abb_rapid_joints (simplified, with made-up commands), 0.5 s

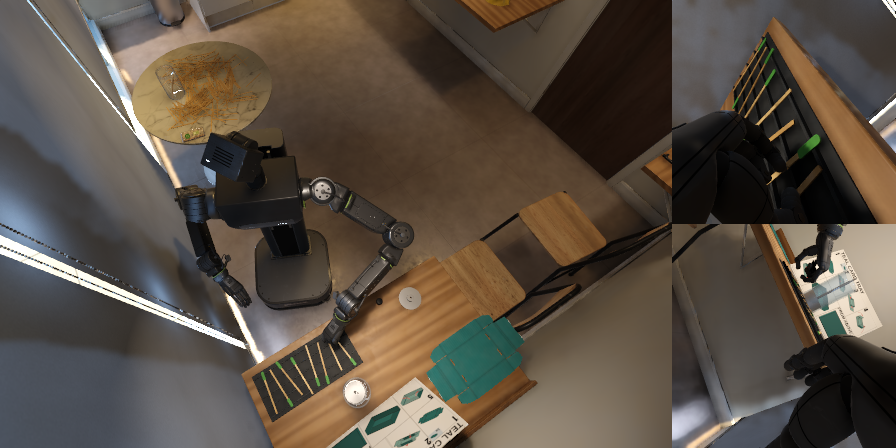R joints -44 24 0 135 -134 35 124, 301 -171 797, 45 4 -89, 56 77 32, 81, tips 13 -10 103, 18 89 104, 3 90 105, -11 90 102, -24 88 86. L joints 57 58 -79 109 54 -41 -6, 512 191 849, 24 15 -96, -53 85 0, 8, tips 14 -25 91, 15 -54 92, 5 -37 62, -8 -34 55, -18 -32 50. Torso joints 724. Base. Camera 676 181 2205, -42 5 -91, 13 99 0
T_ROB_R: MoveAbsJ [-44.4,24.4,0.2,135.4,-134.2,34.6,124.0], v10, fine, tool0;
T_ROB_R: g_MoveTo 80.6;
T_ROB_R: Set_thumb [12.6,-10.4,103.3];
T_ROB_R: Set_index [17.7,89.0,104.3];
T_ROB_R: Set_middle [3.3,89.6,105.3];
T_ROB_R: Set_ring [-10.5,89.9,102.2];
T_ROB_R: Set_little [-23.6,87.9,85.7];
T_ROB_L: MoveAbsJ [56.6,58.4,-78.7,109.1,54.3,-40.8,-5.6], v10, fine, tool0;
T_ROB_L: g_MoveTo 8.0;
T_ROB_L: Set_thumb [14.2,-24.6,90.6];
T_ROB_L: Set_index [14.9,-53.8,91.9];
T_ROB_L: Set_middle [5.1,-36.6,62.1];
T_ROB_L: Set_ring [-8.5,-33.8,55.1];
T_ROB_L: Set_little [-18.3,-32.4,49.8];
Set_torso [724.1];
Set_base [0.0,0.0,0.0];

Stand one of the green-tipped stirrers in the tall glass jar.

T_ROB_L: MoveAbsJ [54.3,57.4,-79.2,107.3,51.9,-38.6,-5.1], v40, fine, tool0;
T_ROB_L: Set_thumb [14.2,-24.6,90.3];
T_ROB_L: Set_index [14.4,-53.9,91.8];
T_ROB_L: Set_middle [5.1,-36.5,62.2];
T_ROB_L: Set_ring [-8.3,-33.9,55.4];
T_ROB_L: Set_little [-18.1,-32.3,49.8];
Set_base [-0.1,0.2,0.0];
